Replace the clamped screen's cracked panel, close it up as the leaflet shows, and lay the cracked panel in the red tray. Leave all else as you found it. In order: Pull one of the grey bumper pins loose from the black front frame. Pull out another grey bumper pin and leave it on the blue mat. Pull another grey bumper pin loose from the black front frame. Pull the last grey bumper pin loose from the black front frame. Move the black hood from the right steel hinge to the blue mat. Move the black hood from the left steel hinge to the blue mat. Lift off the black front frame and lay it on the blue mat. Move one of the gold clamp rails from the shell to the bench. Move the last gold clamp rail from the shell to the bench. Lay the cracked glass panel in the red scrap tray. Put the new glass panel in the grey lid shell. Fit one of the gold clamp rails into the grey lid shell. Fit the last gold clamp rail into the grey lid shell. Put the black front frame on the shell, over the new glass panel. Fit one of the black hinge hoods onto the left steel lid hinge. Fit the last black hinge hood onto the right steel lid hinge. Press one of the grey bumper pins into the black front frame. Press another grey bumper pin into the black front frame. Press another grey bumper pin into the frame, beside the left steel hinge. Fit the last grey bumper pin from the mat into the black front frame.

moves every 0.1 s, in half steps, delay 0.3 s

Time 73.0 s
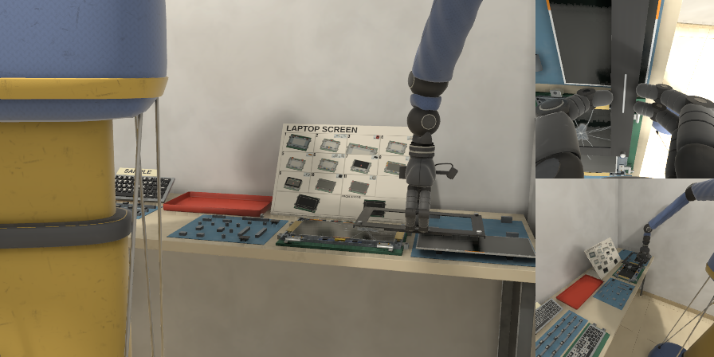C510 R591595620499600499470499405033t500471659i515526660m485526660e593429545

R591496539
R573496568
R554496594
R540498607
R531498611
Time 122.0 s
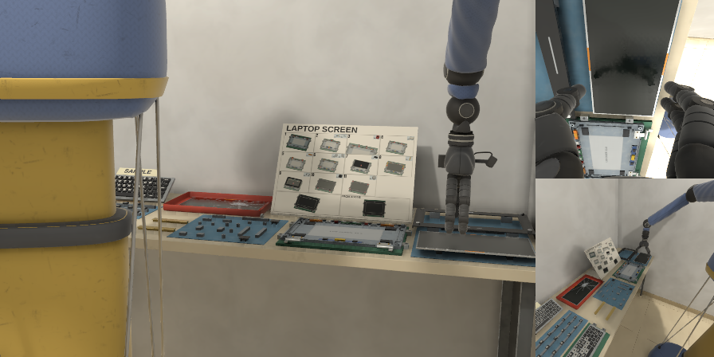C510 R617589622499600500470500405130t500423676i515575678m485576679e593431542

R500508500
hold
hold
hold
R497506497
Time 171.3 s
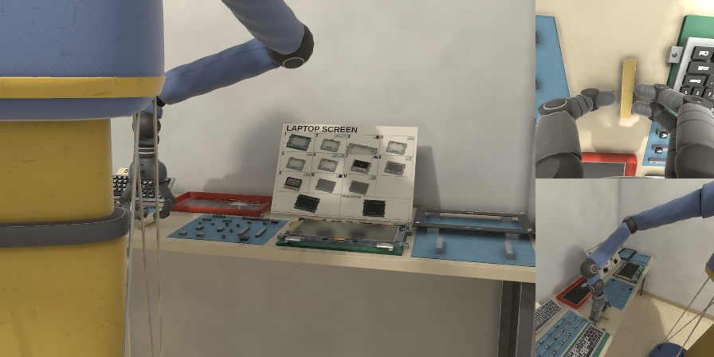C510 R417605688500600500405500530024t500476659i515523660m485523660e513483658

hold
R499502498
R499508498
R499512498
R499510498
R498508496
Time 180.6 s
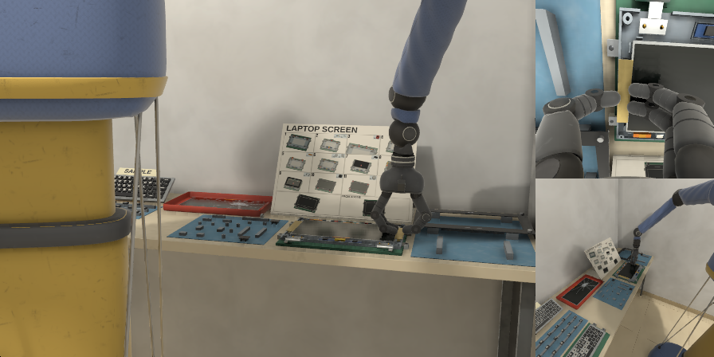C510 R586605644500600500405500531010t500482658i515515659m485515660e590440568

Ri500505502m500505502
Ri500505502m500505502
Ri500505502m500505502
hold
R497496497i500504502m500504502
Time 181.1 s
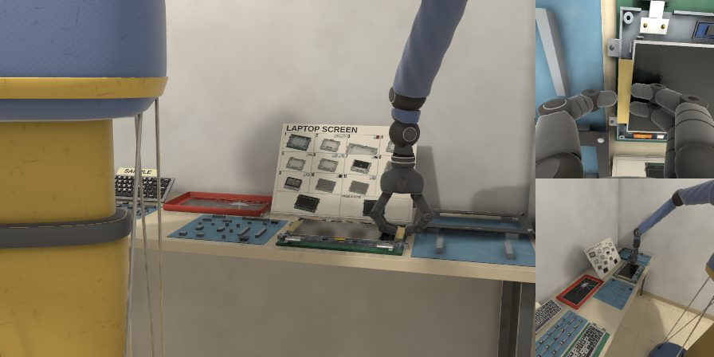C510 R586605644500600500405500531018t500477658i515518658m485518658e590440568

R497490497
R503488497
R513486494m500501500
R520490491i500499500m500499500
R522496490t500500501
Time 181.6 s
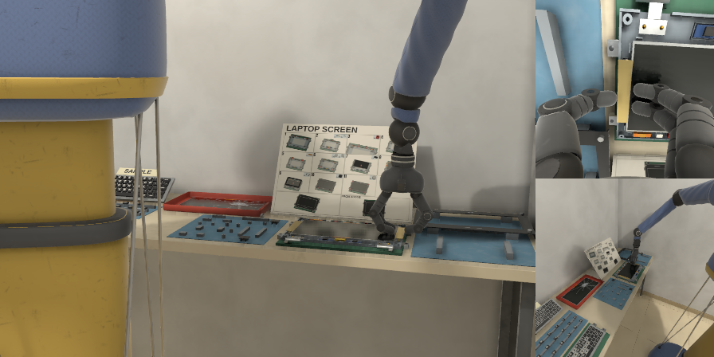C510 R586604644500600500405500531023t500477658i515522660m485523660e590440568

R516500491
R505504496
R499506498
R497506499
R499506498
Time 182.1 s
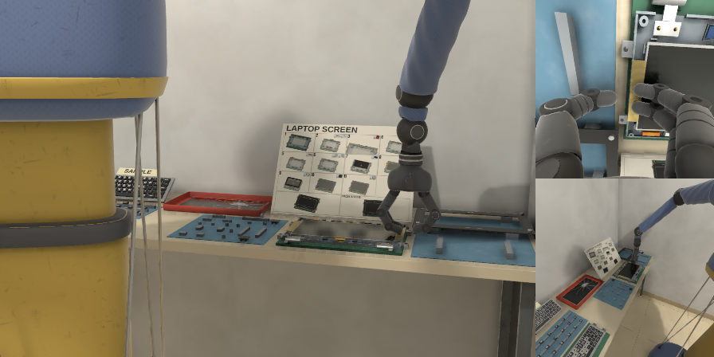C510 R590603643500600500405500531023t500477659i515522660m485522660e591438566

hold
hold
R501498497t500495500i500506501m500506501
R504490498499498498500t500488500i500515501m500515501
R509486500499490498500i500517501m500516501
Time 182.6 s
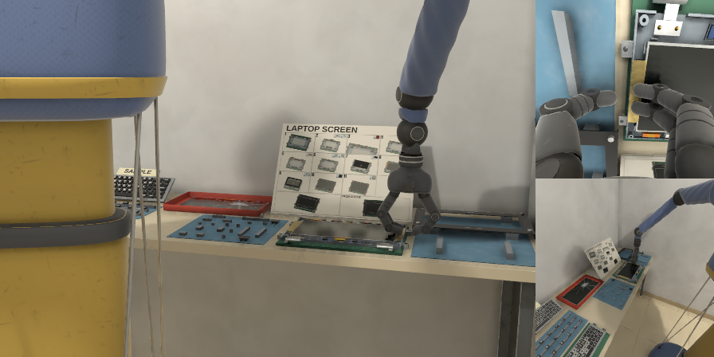C510 R590604643500600500405500531022t500477659i515521659m485521659e591439567

R514482503500480500500i500510500m500510500
R521478504502472499500i500501500m500501500
R528474505502466499500
R535474505500462500500
R537476506500460500500
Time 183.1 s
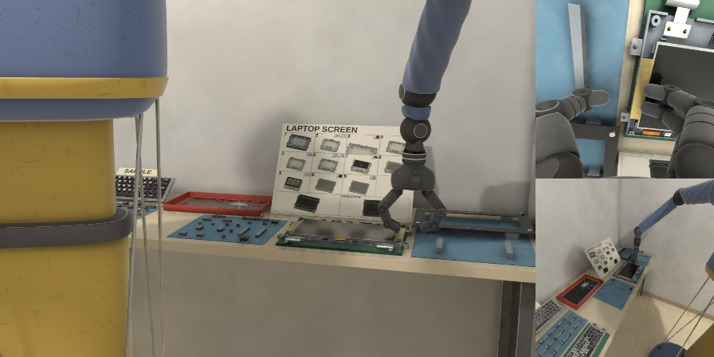C510 R593602644500600500402500521049t500465659i515536660m485536660e591438566

R541478508500462500500i500499500m500499500
R542478510499462498500
R539484509499460498500
R534488507502460499500
R535492505502460499500
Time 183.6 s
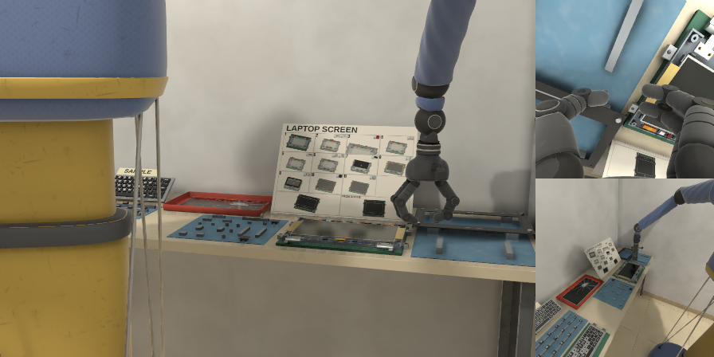C510 R603597646499600500401499487047t500465659i515534660m485534660e591437565

R535494506499462498500
R538496507499462498500
R539496509500462500500
R538496507502460499500
R538496507502460499500e496514530
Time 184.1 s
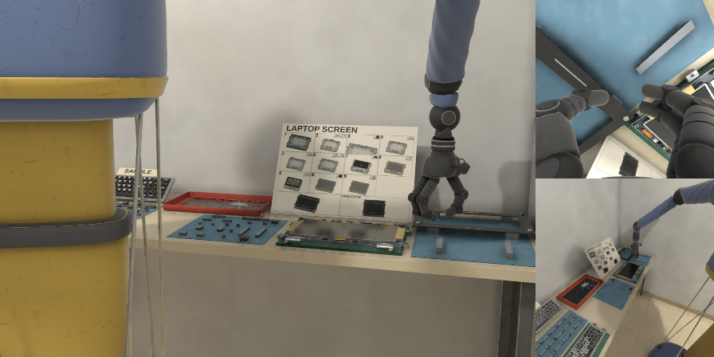C510 R613595648500600500412500453047t500465659i515534660m485534660e591438566

R540496507501462497500
R542494510501460497500
R541498508499460498500
R541496508500462500500
R534496507500464500500
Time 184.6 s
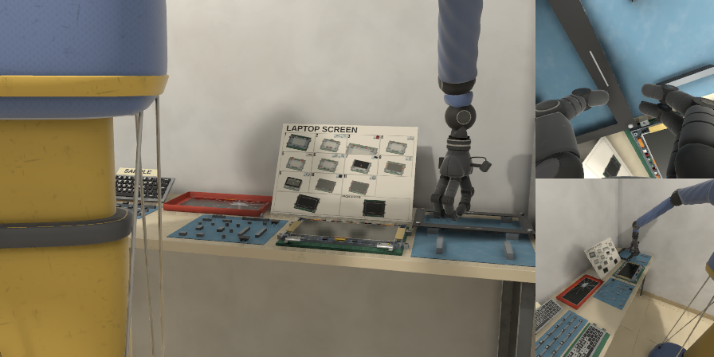C510 R624595651500600500434500425047t500465659i515534660m485534660e590439570

R530496504501468497500
R524502505501472497500
R520506502502478499500
R513510501500488500500
R505512498
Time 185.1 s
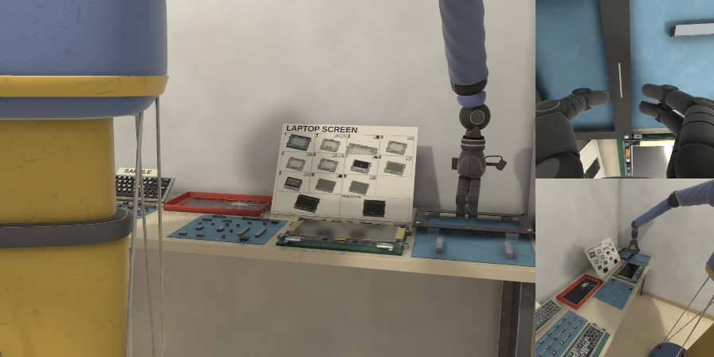C510 R634595653500600500462500407047t500465659i515534660m485534660e589442575

R497508499499498498500
hold
R497496499502500499500
hold
hold
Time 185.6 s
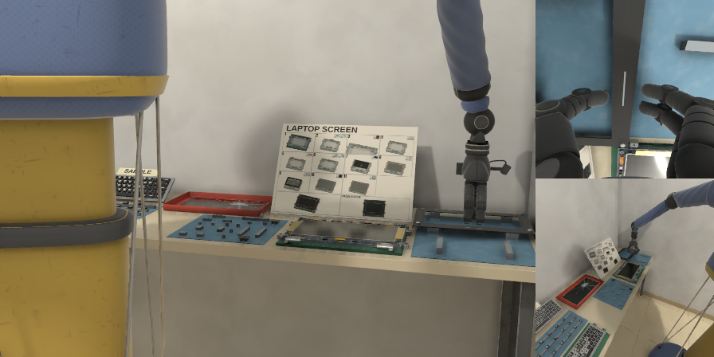C510 R636599654500600500470500405047t500465659i515534660m485534660e587445579

R498506496
R498518496
R497524497
R498520496
R497514499
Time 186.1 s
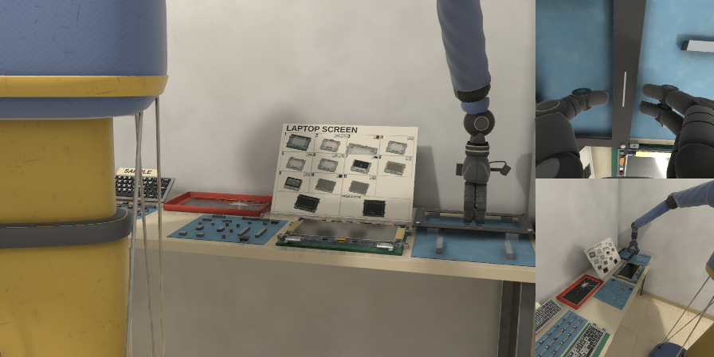C510 R636600654500600500470500405047t500465659i515534660m485534660e587445579

R497508497
R497502497
hold
Rt500503500i500496500m500496500
Rt500504500i500495500m500495500
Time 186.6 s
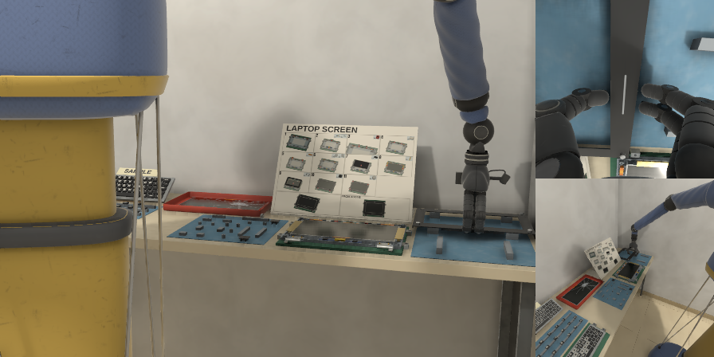C510 R636605654500600500470500405047t500465659i515534660m485534660e586449581

Ri500495500m500495500
Rt500506500i500495500m500495500
Rt500500499i500495500m500495500
Ri500499500m500499500
Rt500503499i500498499m500498499
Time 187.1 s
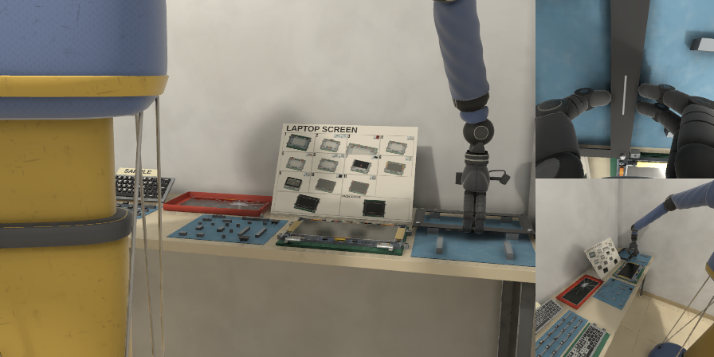C510 R636605654500600500470500405038t500468659i515529660m485529660e586449581

Rt500507498i500497498m500497498
Rt500508498i500496498m500496498
R498488496t500504499i500498499m500498499
R498480495t500502499i500499499m500499499
R495474489t500502500i500498500m500498500
R492470482
R487464460
R480462439
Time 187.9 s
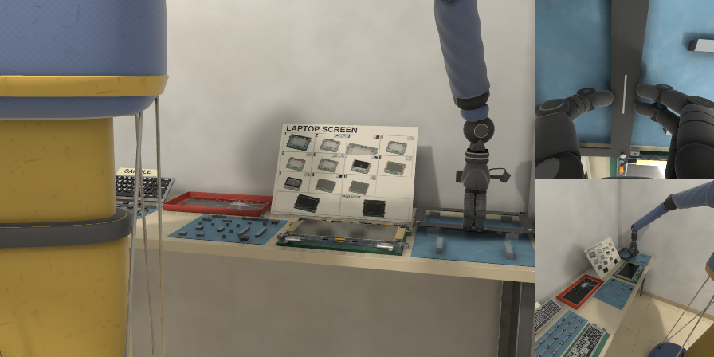C510 R637603653500600500470500405033t500471658i515526659m485526659e587448580

R474468415
R469478398t500502499
R465490389e512462432
R457494392e508466433
R443498409e506472443
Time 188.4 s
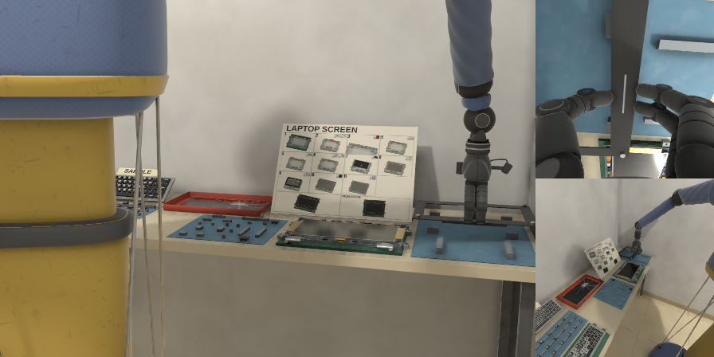C510 R634596644501600500470501405032t500471659i515526660m485525660e591438567

R427496427e503474453
R409498461
R396496491
R390496513
R389498525
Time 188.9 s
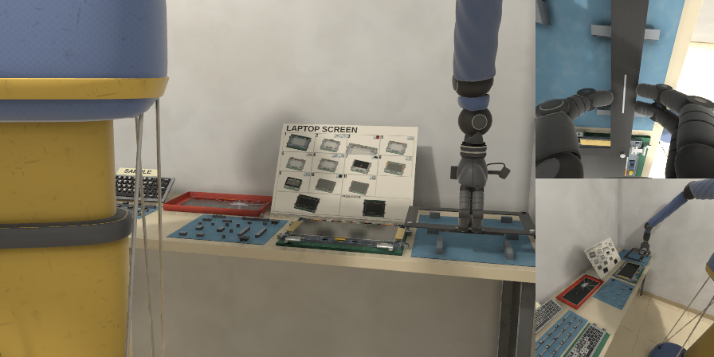C510 R622595619501600500470501405032t500471659i515526660m485525660e593426548

R388498529
R388498529
R390496528
R388496529
R390496528
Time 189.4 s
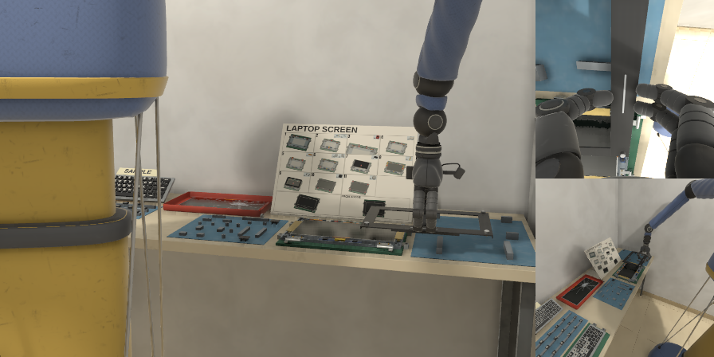C510 R592595620500600500470501405032t500471659i515526660m485525660e593426548

R390498528
R395498529
R400498526
R419506520
R443512514
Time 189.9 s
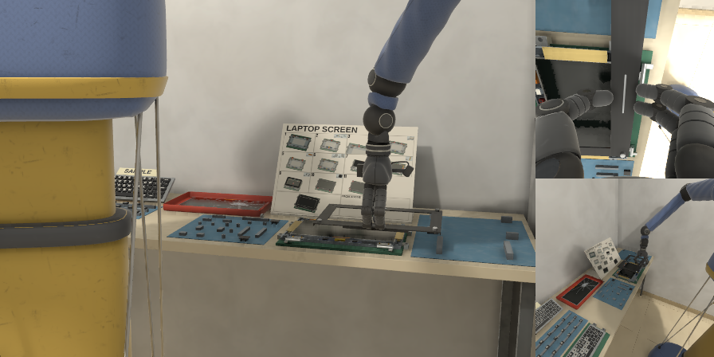C510 R564595628500600500470501405032t500471659i515526660m485525660e592431557

R467516505
R485516500
R495510498
hold
hold
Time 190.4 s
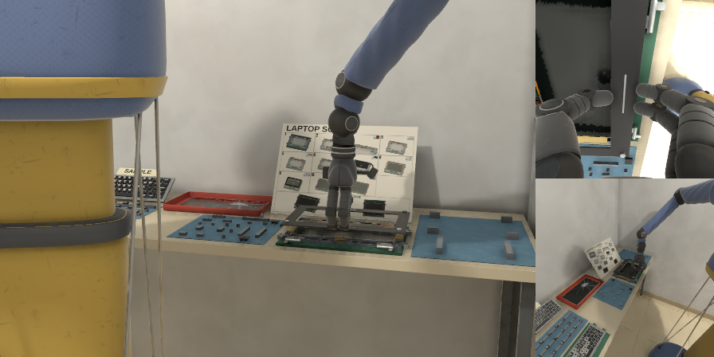C510 R546598633500600500470500405032t500471659i515526660m485525660e591438566

hold
R499504498
R499512498499500498500
R499512498
R497508499
R499504498
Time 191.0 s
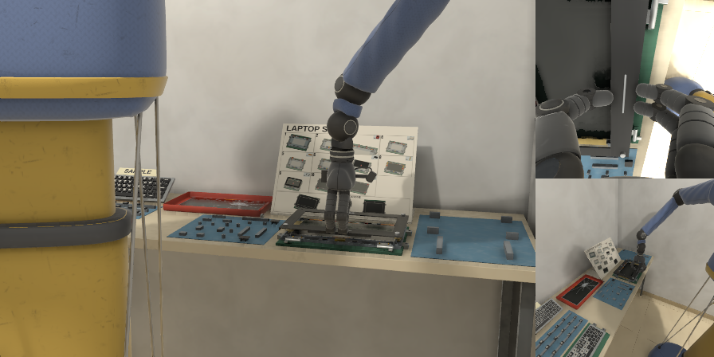C510 R545600633500600500470500405032t500471659i515526660m485525660e591439568

hold
R497498499
hold
hold
hold
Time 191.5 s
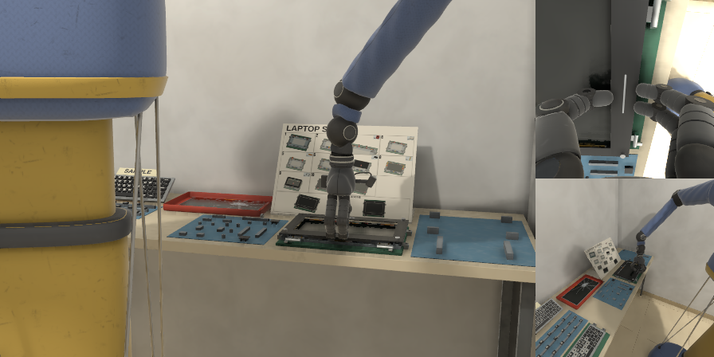C510 R546603633501600500470500405032t500471659i515526660m485525660e590441569

hold
hold
hold
R499498498
R499500498
